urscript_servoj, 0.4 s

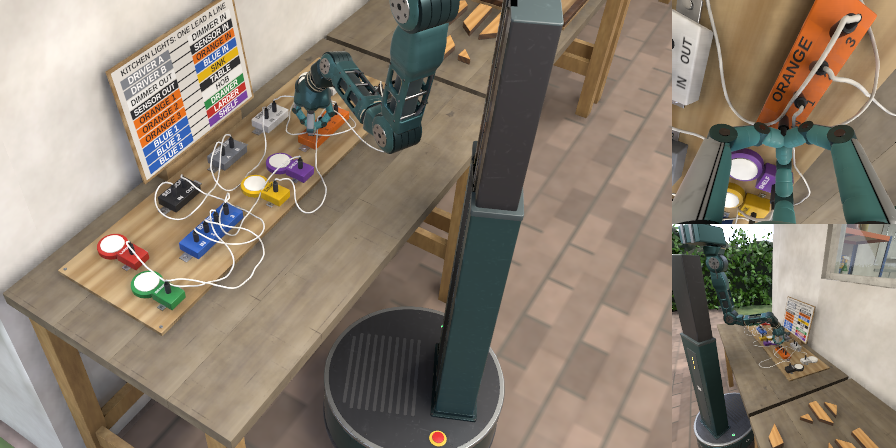R joints 52 3 97 17 -62 153, 338 -279 59, 1 -1 -100, -89 46 -2, 0, tips 0 -7 136, 5 3 136, -6 3 136. Torso joints 832. Base. Camera 57 1313 1346, 9 -70 -71, -99 -14 1
servoj([0.9034, 0.0465, 1.6919, 0.3048, -1.0901, 2.6690])
rq_move(255)
set_thumb([0.000, -0.007, 0.136])
set_index([0.005, 0.003, 0.136])
set_middle([-0.006, 0.003, 0.136])
set_torso([0.832])
set_base([0.000, 0.000, 0.0000])

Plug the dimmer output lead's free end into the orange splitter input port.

servoj([0.9055, 0.0529, 1.7039, 0.3001, -1.1275, 2.6795])
set_thumb([0.000, -0.013, 0.132])
set_index([0.007, 0.004, 0.129])
set_middle([-0.006, 0.004, 0.128])
set_torso([0.831])
set_base([0.000, 0.000, -0.0002])
